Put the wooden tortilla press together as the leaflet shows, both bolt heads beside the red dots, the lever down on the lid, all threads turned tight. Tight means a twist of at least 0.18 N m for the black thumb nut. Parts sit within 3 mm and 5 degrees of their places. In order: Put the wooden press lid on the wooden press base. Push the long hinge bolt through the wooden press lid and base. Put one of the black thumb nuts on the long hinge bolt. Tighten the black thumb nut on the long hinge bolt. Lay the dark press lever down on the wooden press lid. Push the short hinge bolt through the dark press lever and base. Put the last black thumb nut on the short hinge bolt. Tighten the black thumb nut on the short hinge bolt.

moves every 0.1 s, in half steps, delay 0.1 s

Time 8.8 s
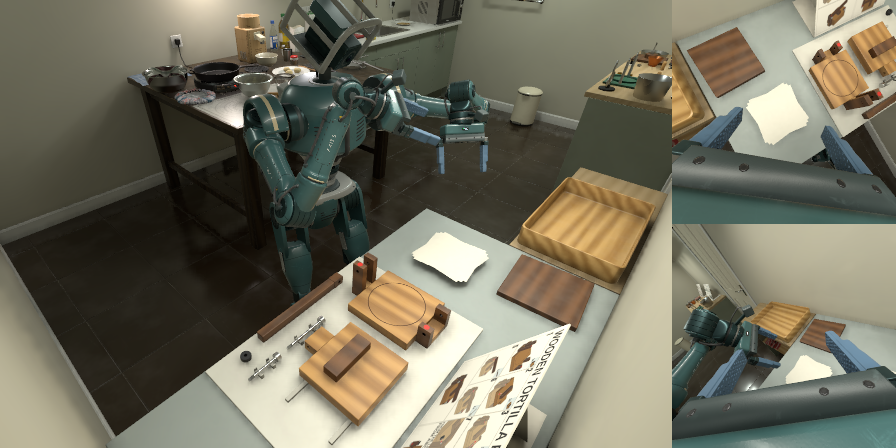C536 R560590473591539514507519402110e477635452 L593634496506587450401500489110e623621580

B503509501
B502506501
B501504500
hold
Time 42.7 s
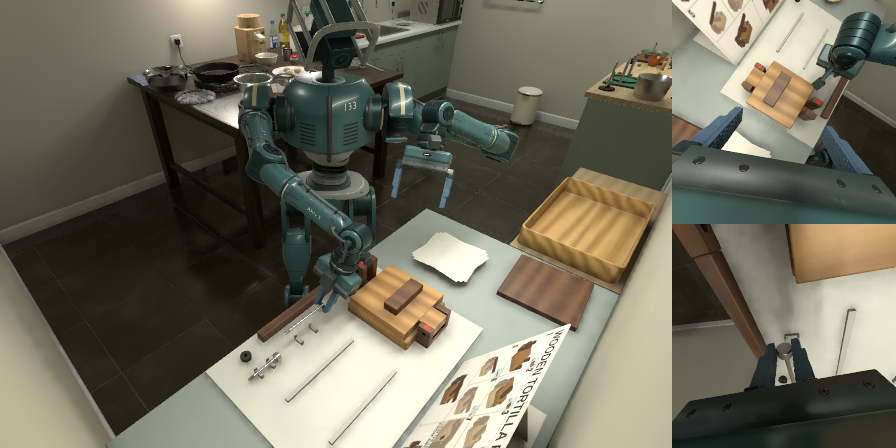C536 R493689422464593490572521434021e458615473 L553634456481587454408500539110e621621515

R500472500e500478500
hold
hold
hold
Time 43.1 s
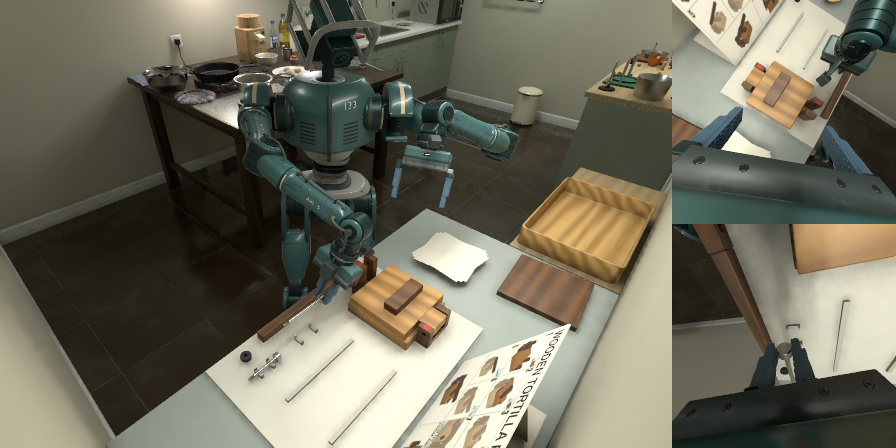C536 R493683422464593490572521434021e457610473 L553634456481587454408500539110e621621515

hold
B503497500
B507493500
B513487500
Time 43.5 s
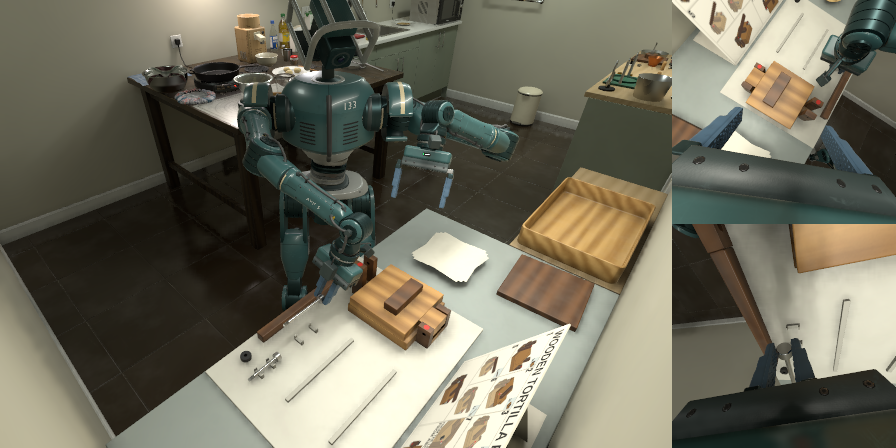C536 R493683421464593490572521434021e457610472 L553634456481587454408500539110e621621515

B518482500
B523477499
B527473499
B530469499
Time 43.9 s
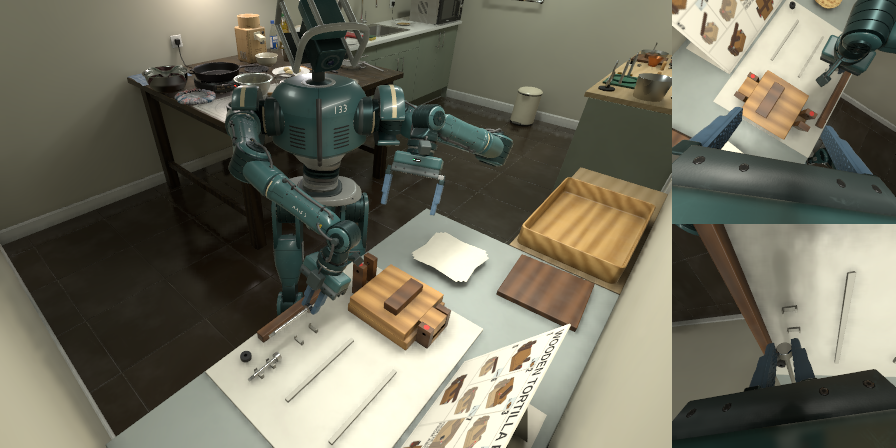C536 R485683413464593490572521434021e450610465 L544634447481587454408500539110e614621507

B533467499
B535465499
B537464499
B537463499
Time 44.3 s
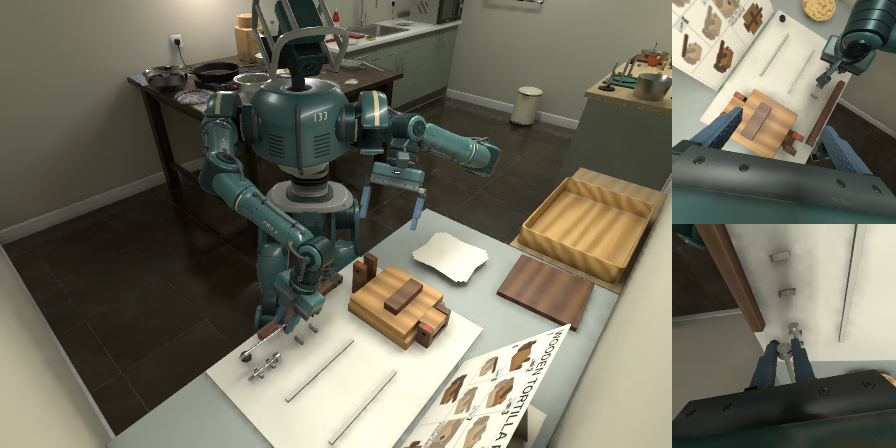C536 R470683398464593490572521434021e436610451 L530634432481587454408500540110e600621492

B537463499
B535464499
B533466499
B531469499
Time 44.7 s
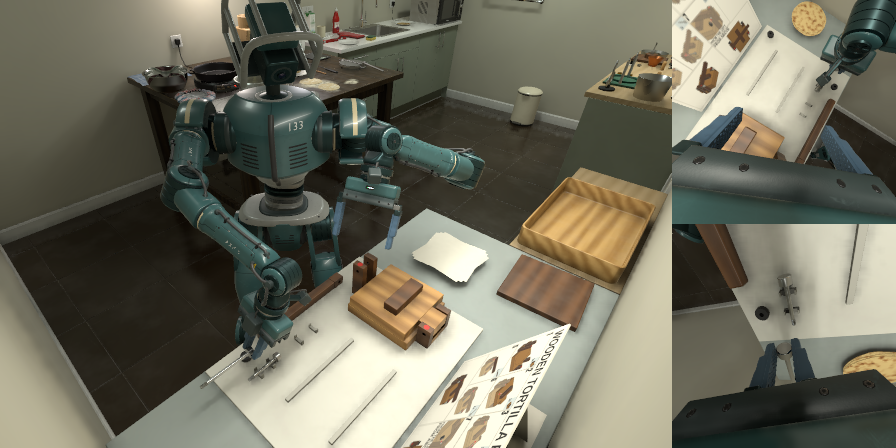C536 R454683382464593490572521433021e420610435 L514634415480587454408500540110e584621476

B528473499
B524476500
B519480500
B514485500
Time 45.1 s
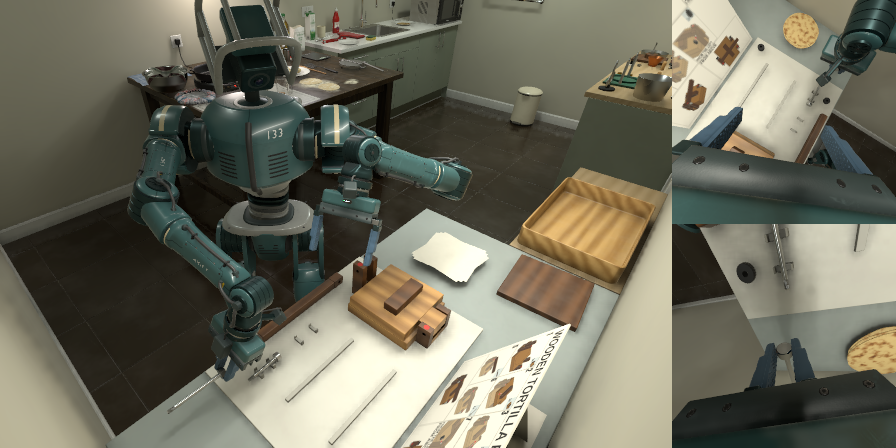C536 R443683370464593490572521433021e408610422 L503634403480587454408500540110e572621463

B509491499
hold
hold
hold
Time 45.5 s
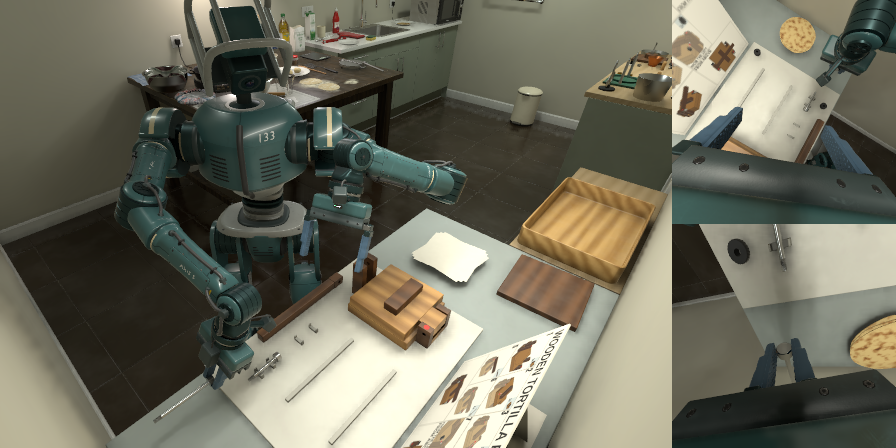C536 R439683366464593490572521433021e403610418 L499634400480587454408500540110e568621458

hold
hold
hold
hold
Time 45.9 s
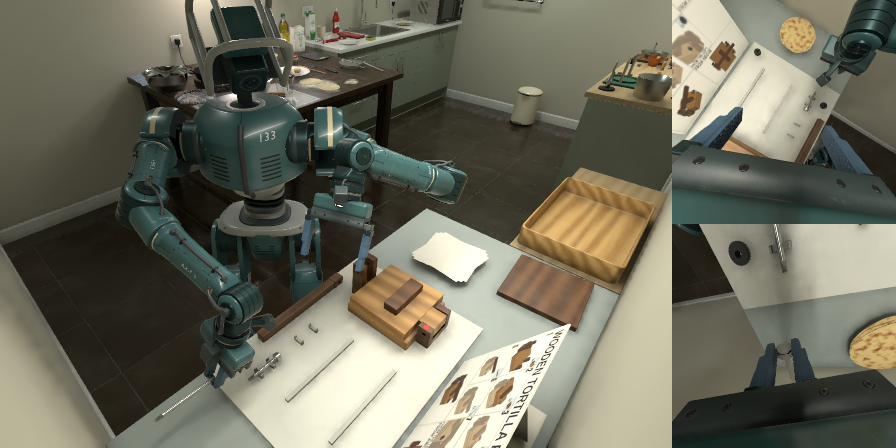C536 R440683367464593490572521433021e404610418 L499634400480587454408500540110e568621459

L500512486498498500495
L500526466496498502484
L497544442494496503500
L499556424492494503484
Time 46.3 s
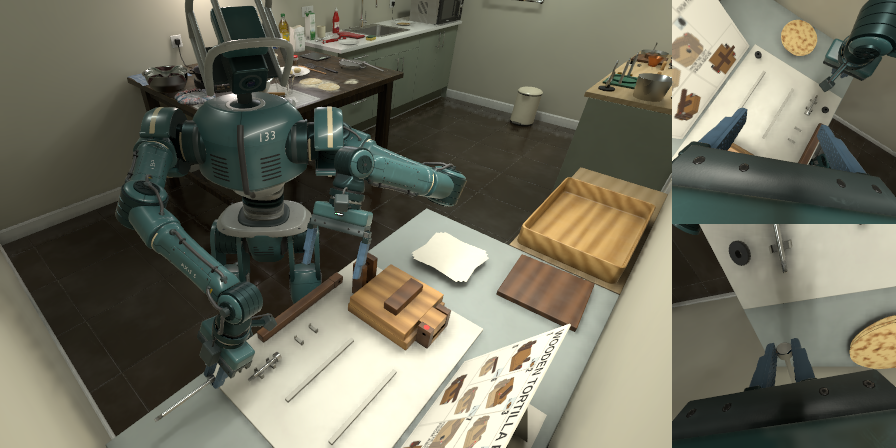C536 R440683367464593490572521433021e404610418 L500638396480586452408500539094e568622458

L498564414493494505500
L498566412493494505486
L498566412490494503500
L498564414488494503486
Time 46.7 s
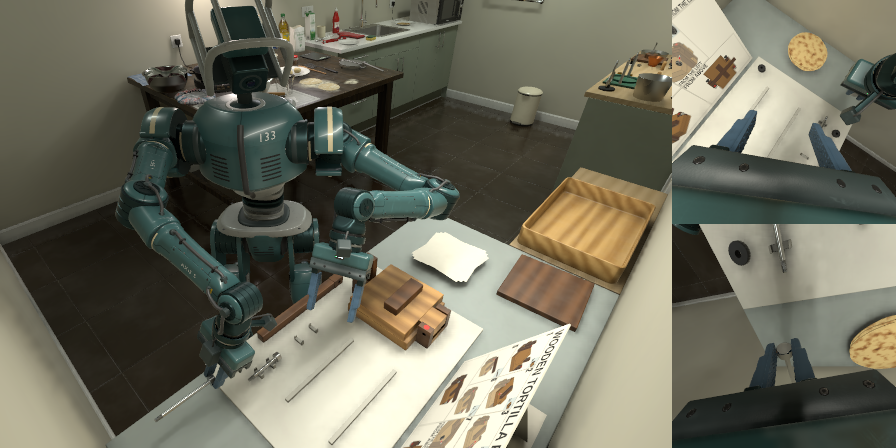C536 R440683367464593490572521433021e404610418 L500654375480582447406500535071e562631453

L500564413490494503500
L500566411490494503486
L498566412490494503500
L498566412490492503491
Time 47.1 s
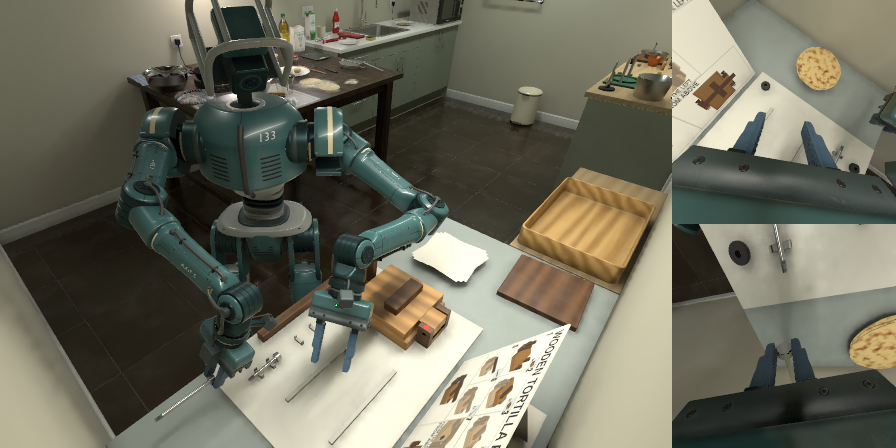C536 R440683367464593490572521433021e404610418 L500666359481579442405500531048e557637449

L500564411488492503500
L500566411488494503500
L500564411490494503500
L498560416490494503500
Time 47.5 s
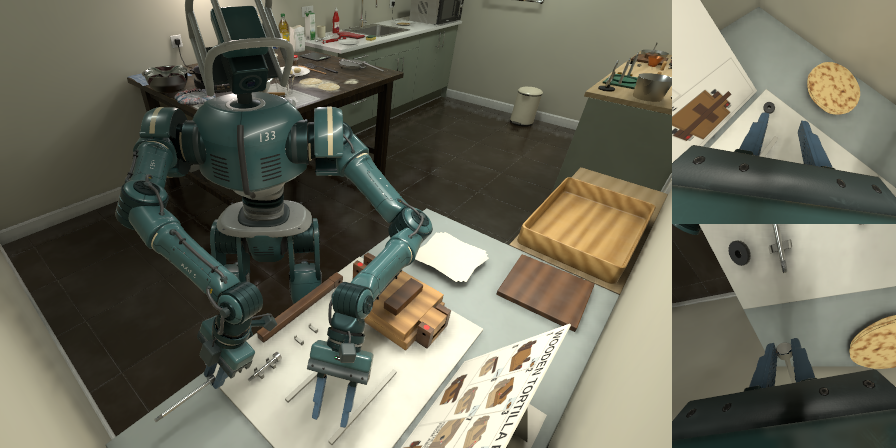C536 R440683367464593490572521433021e404610418 L500683338482574435404500526042e543644441

L498546434492494503500
L501532456494496501500
L501514478496498500500
L499504492
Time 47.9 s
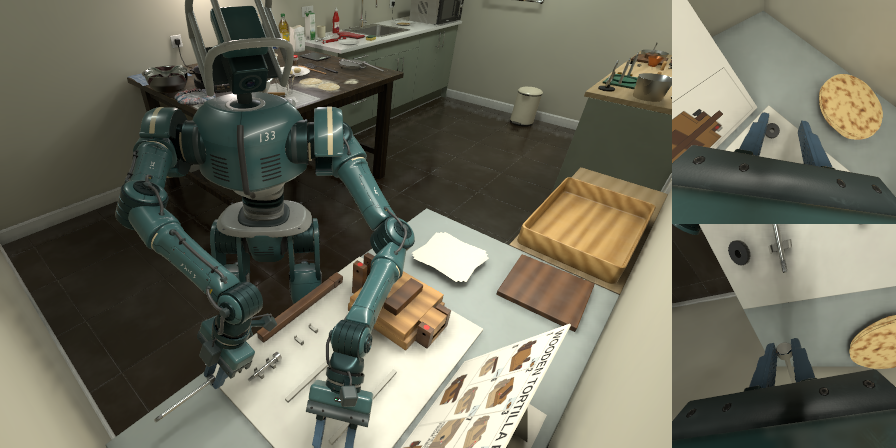C536 R440683367464593490572521433021e404610418 L500690328483571432403500524042e535646436

hold
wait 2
L504510500
L508522497
L512538497
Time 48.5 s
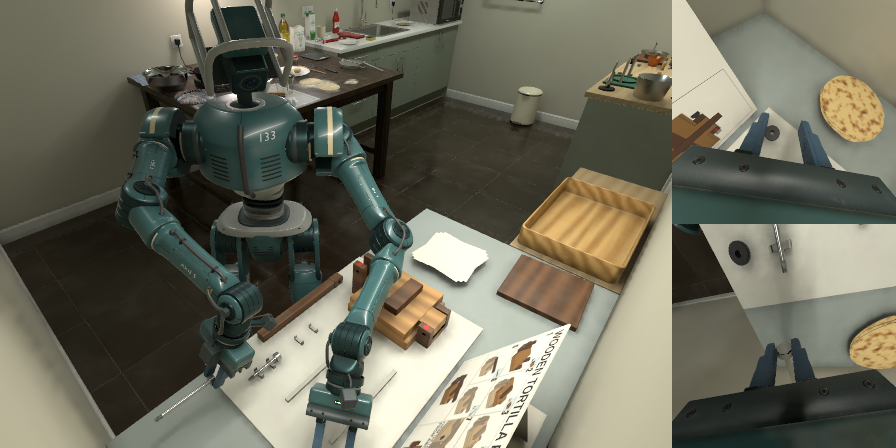C536 R440683367464593490572521433021e404610418 L500691328483571431403500524042e534646436

L514544496
L510540497
L506530497
L502524500
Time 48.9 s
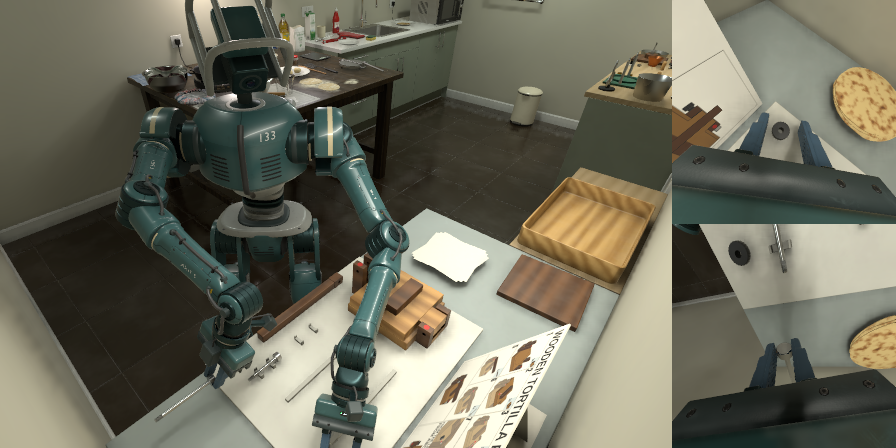C536 R440683367464593490572521433021e404610418 L503699327483571431403500524042e532648436

L500520500
L500516500
L500510500
hold
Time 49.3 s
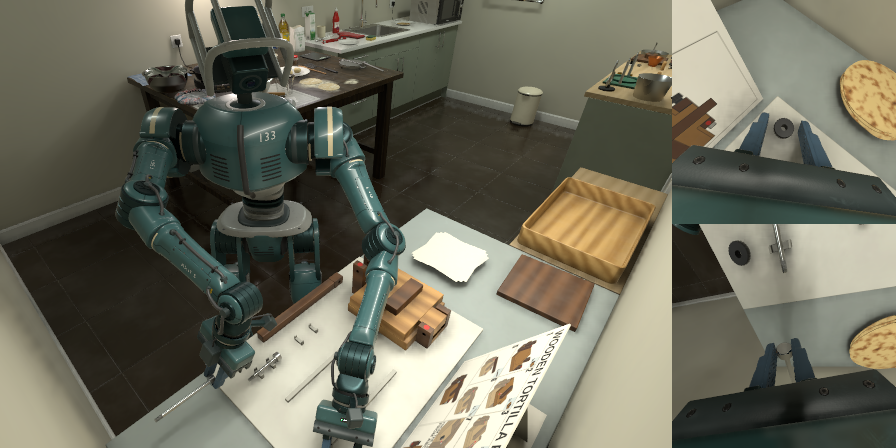C536 R440683367464593490572521433021e404610418 L503704327483571431403500524042e530650436

hold
L500500500500498502460
L500500500500498502460
L500500500500500500463
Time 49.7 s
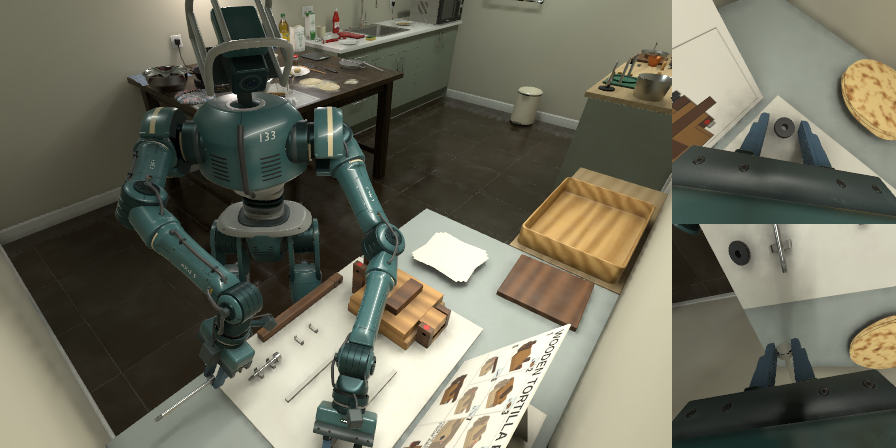C536 R440683367464593490572521433021e404610418 L503704327483571431403500523037e530650436

hold
hold
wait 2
L500492500
L500480500
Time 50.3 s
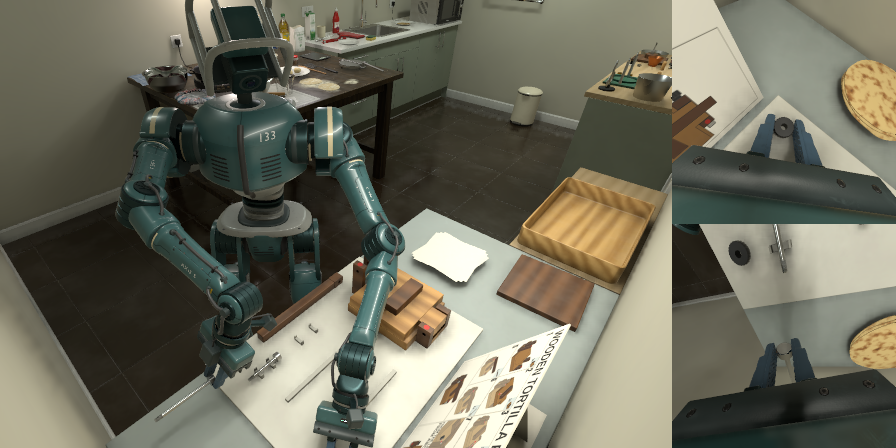C536 R440683367464593490572521433021e404610418 L503704327483571431403500523026e530650436

L500464500
L500456500
L500464500
L500476500
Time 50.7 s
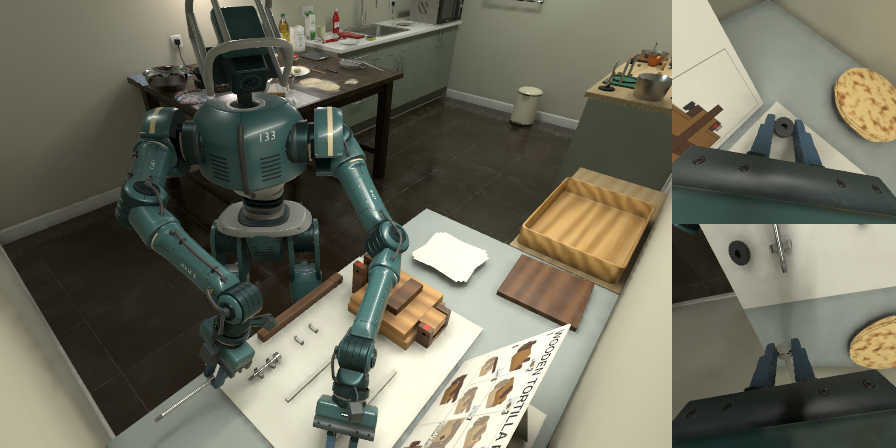C536 R440683367464593490572521433021e404610418 L503698327484571431403500523026e533648436

L500486500
hold
hold
hold
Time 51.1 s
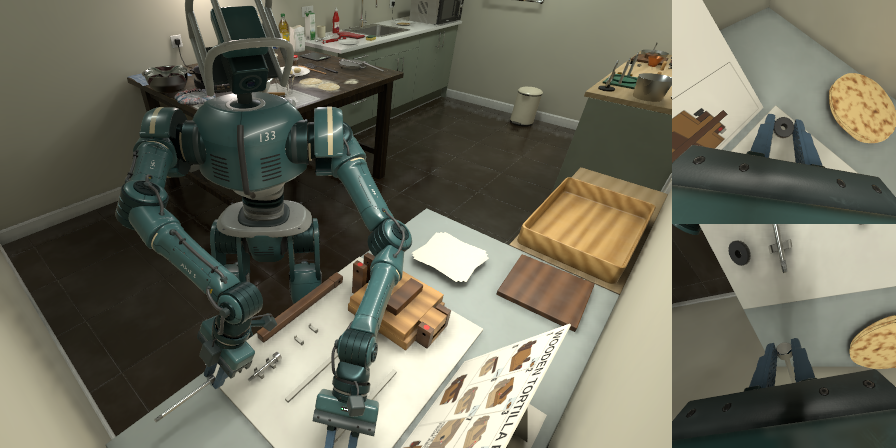C536 R440683367464593490572521433021e404610418 L503694327483571431403500523026e534647436

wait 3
R500480500 L500490514
R500462500 L500480532
R500450502 L502466552
R502454502 L501460564
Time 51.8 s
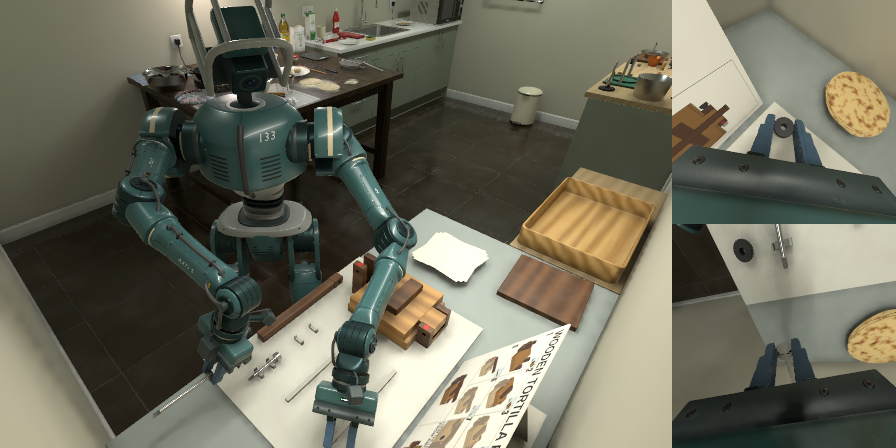C536 R440678367464593490571521433021e403608418 L503691332484571431403500523026e537647438

R500472500 L500464556
L500476538
R500500500 L500486518e517490508
hold
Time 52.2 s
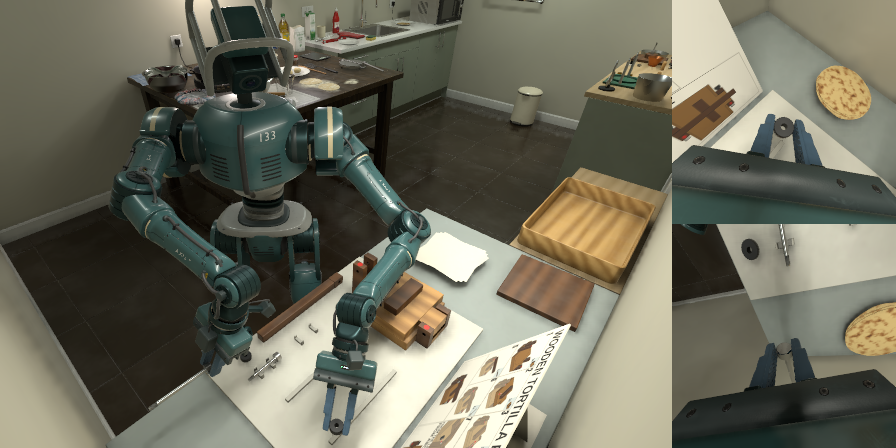C536 R440673367464593490571521433021e402605418 L503684342483571431403500523026e547647445

hold
hold
hold
B500501506
B499502516
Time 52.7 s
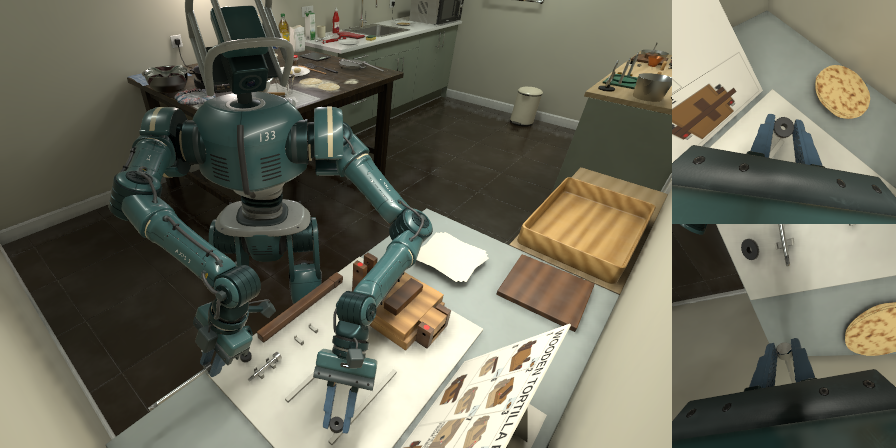C536 R440673367464593490572521433021e402605418 L503684342483571431403500523026e548646445

B499504528
L502500502 B498505539
B498506550
B498507559
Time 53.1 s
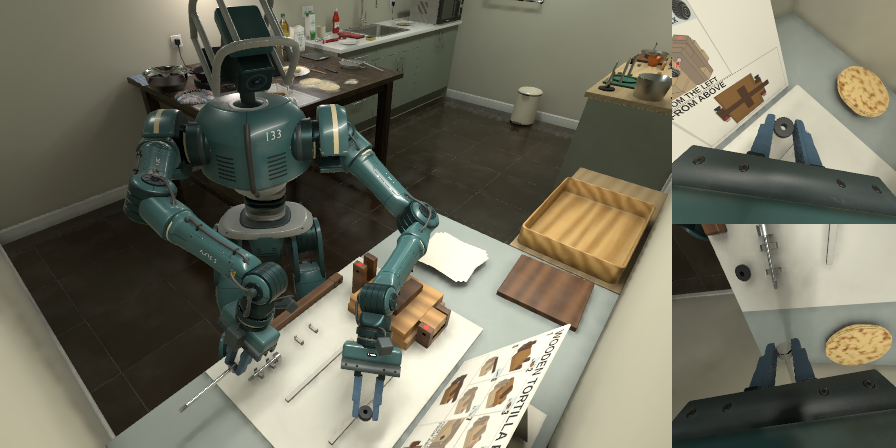C536 R455673368465593487577521440021e410605415 L520684349490571430401500514026e554646454

B497508566
B497509572
B497509576
B497509578
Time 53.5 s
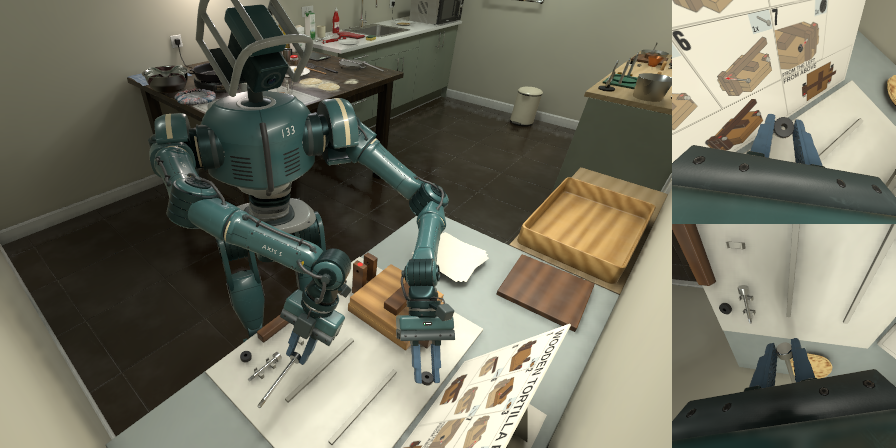C536 R486673374468593480588521457021e432605412 L554684369504571429400500494026e565646477

B496509578
B496509577
B497509575
B497509570
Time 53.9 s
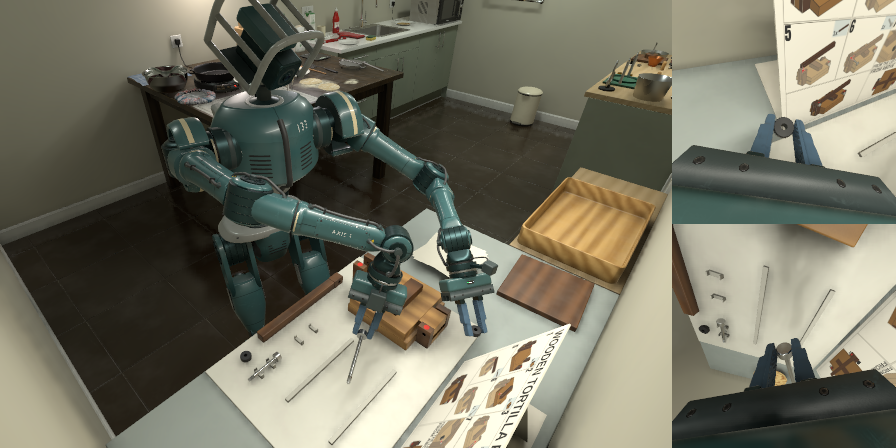C536 R524673392474593472596521481021e465605415 L590684404522571433405500468026e574646516

B497508563
B498507555
B499505546
B499504535
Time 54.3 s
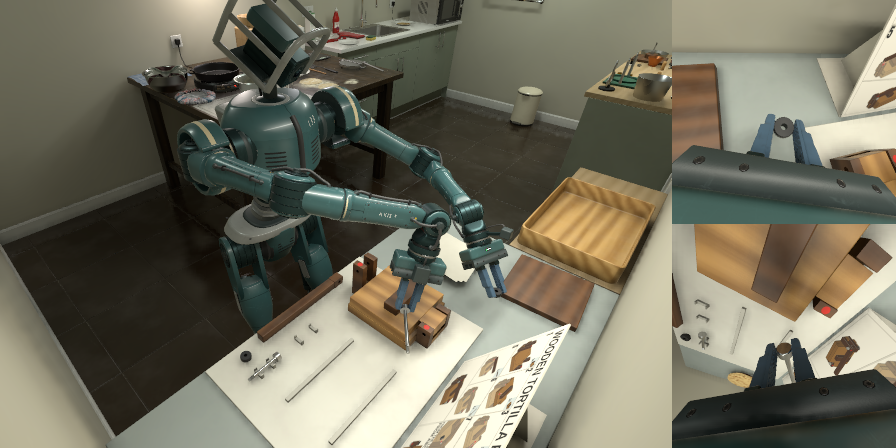C536 R543673407479593469598521496021e480605420 L607684429532571437411500454026e574646535

B499503523
B499502512
hold
hold
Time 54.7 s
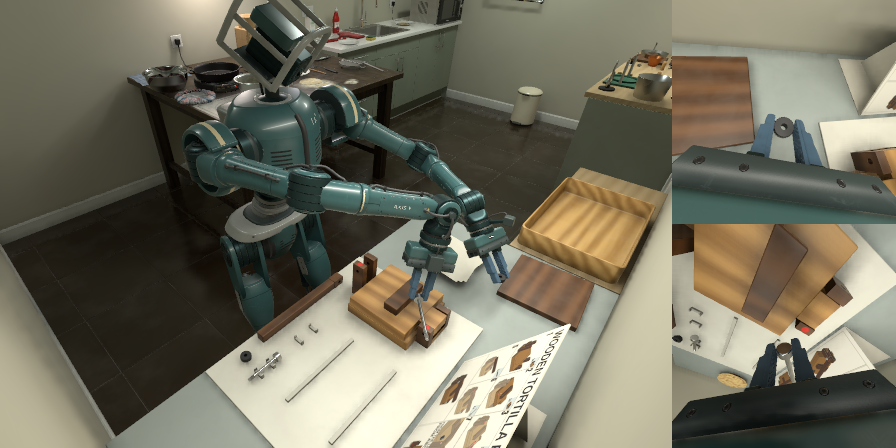C536 R550673413481593468598521502021e488605423 L613684440536571439414500448026e573646545

hold
L500500500
hold
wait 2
R500498496500494500500 L498500500504496504500
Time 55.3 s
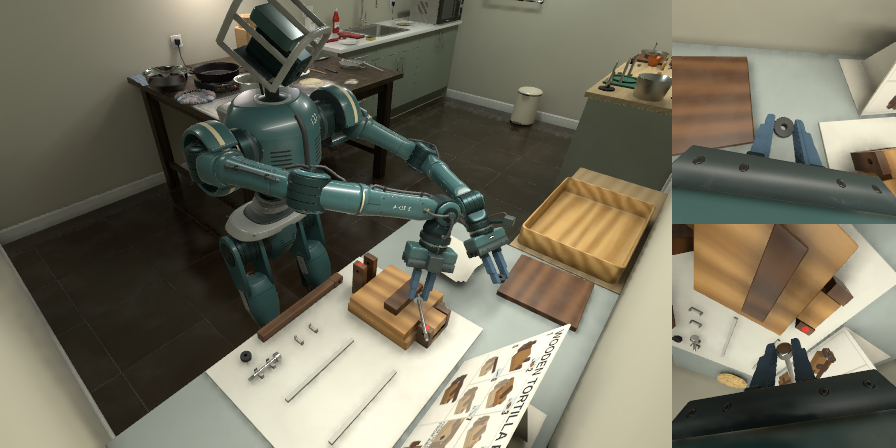C536 R550673413481593468598521502021e487605423 L612684440536571439414500448026e572646545

R497496492500486498500 L494500503509490507500
R494494485500474498500 L488500503515482510500
R494494479500466498500 L484502504520476514500
R493496477502464496500 L482500504522474516500
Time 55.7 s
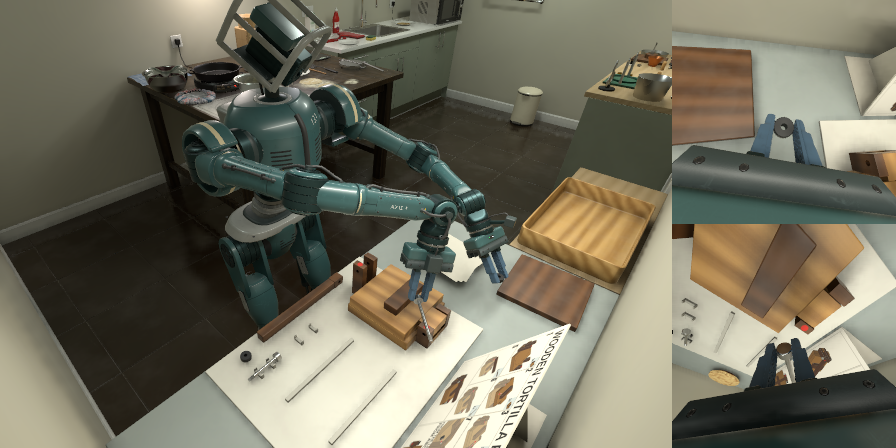C536 R550673412485593466597520513021e485603420 L611684440537576446418499442026e573645542

R493498477502464496500 L482500504522472518500
R494498479502462498500 L482500504520472518500
R494500479502462498500e467484472 L480500504518472520500
R492500479502464496500 L480500504519474522500
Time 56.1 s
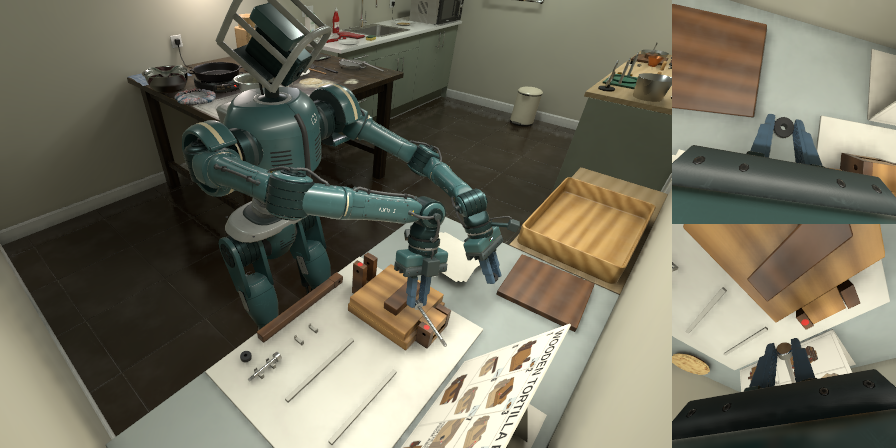C536 R548672406499594465589517543021e476600411 L607684441535588469434499425026e572642530

R492502479502464496500 L480498504517474522500
R494502479502462498500 L478498502517472522500
R494504481502462498500 L478498502515472522500
R494504481502462498500 L478498502513474525500
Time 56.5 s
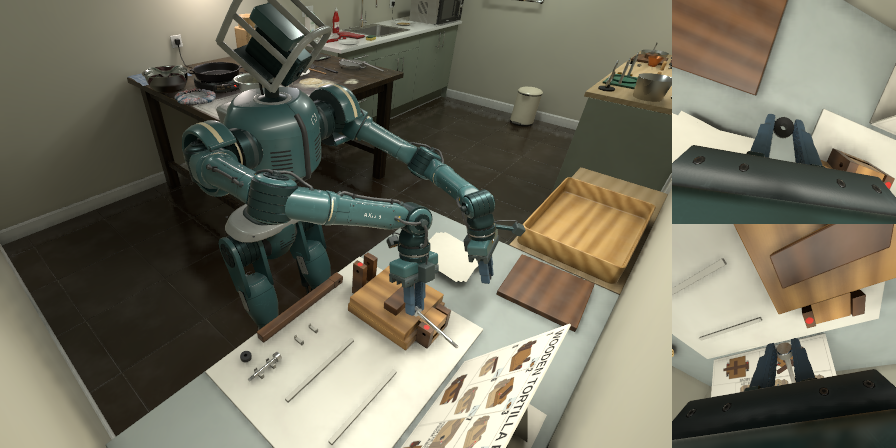C536 R547673402509594467576515563021e471599406 L603684442525595484449499414026e570640522

R492504481502462498500 L478498502513474525500
R492504481502462498500 L476496501511474525500
R492508481504464498500 L476496501509472525500
R492508481504464498500e470508481 L478496501507472527500
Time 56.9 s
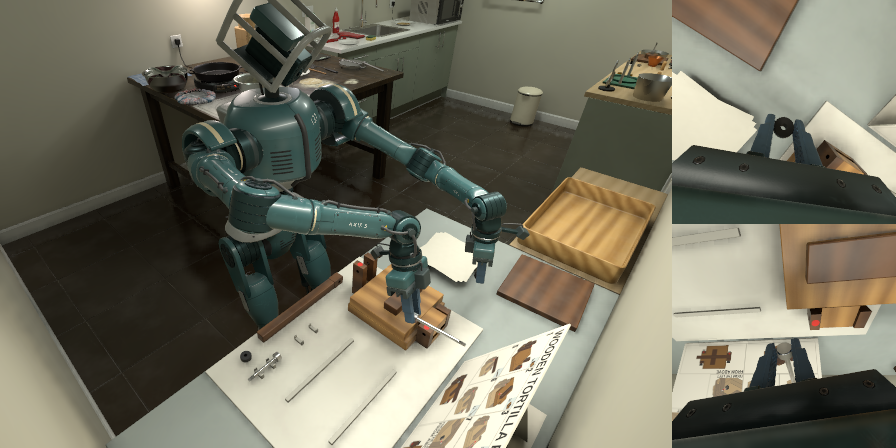C536 R545674398519594472555513582021e463600401 L598684442509599496467500406026e568637514

R492508481504462498500e470504483 L478496499507474527500
R490508481502462498500 L475496497505474528500
R490510481502462500500 L475494497503474526500
R490510483502462500500 L477494497503472526500
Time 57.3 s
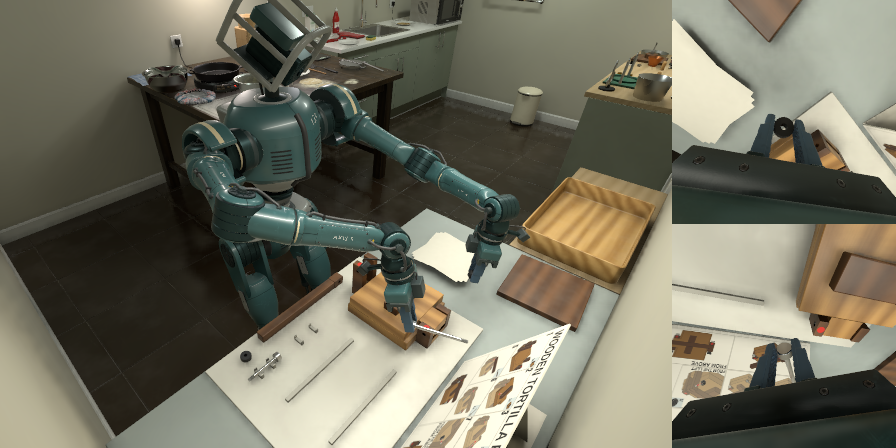C536 R543676393528594483527510596021e455603396 L592683442487599501490499401026e565633507

R492510483504462500500 L477494497501472528500
R490510483504462500500 L477494497499474528500
R490510483504462500500 L477494497497474529500
R490512481502462500500 L477494495497474527500
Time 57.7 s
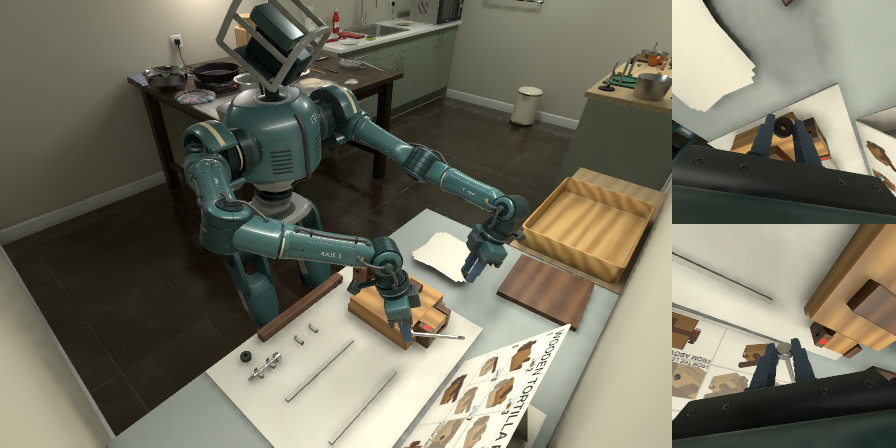C536 R541678390531595492503507600021e451606394 L588682441470595497508499400026e564632505

R490514481502462500500 L477492495495472527500
R488514483502462500500 L477492495493472527500
R488514483504462500500 L479492494493474527500
R488516483504462502500e504516502 L481492492491474527500
